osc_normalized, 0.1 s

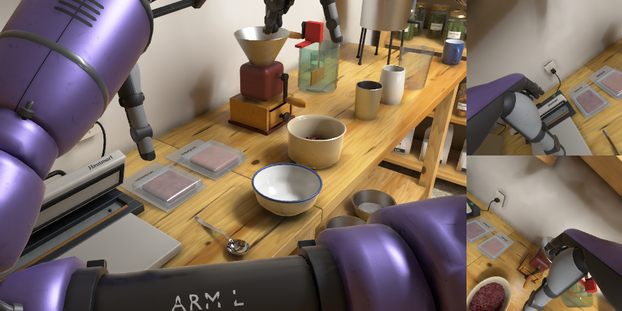R 688 -263 329, 0 0 -100, 100 7 0, 168, tips 26 -18 216, 36 183 218, 7 178 219, -22 183 213, -49 181 180. L 736 332 249, 0 0 -100, -100 0 0, 168, tips 26 19 216, 37 -182 218, 7 -183 219, -22 -184 213, -49 -181 180. Camera 86 727 613, 57 -65 -50, -77 -64 -3

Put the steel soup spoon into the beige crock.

[0.000, 0.000, 0.000, 0.000, 0.000, 0.000, -0.58, 0.000, 0.000, 0.000, -0.022, 0.000, -0.006, 0.013, -0.259, -0.225, 0.013, -0.324, -0.186, 0.037, -0.319, -0.006, 0.000, 0.000, 0.000, 0.000, 0.000, 0.000, -1.00, 0.000, 0.000, 0.000, 0.000, 0.000, 0.000, 0.000, 0.000, 0.000, 0.000, 0.000, 0.000, 0.000, 0.000, 0.000]
